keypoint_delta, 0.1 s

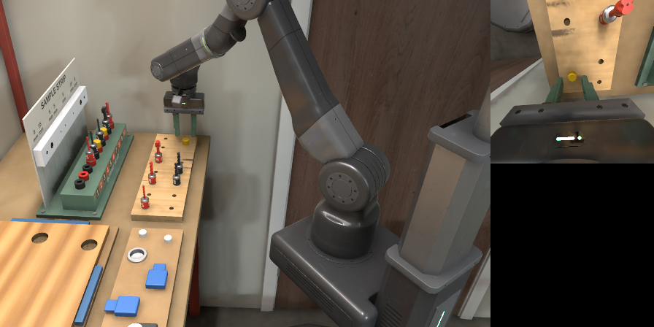R -144 703 1182, 0 100 0, -100 0 1, 36. Camera 1615, 3 56 83, 100 -5 0

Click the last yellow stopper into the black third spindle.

R500504501
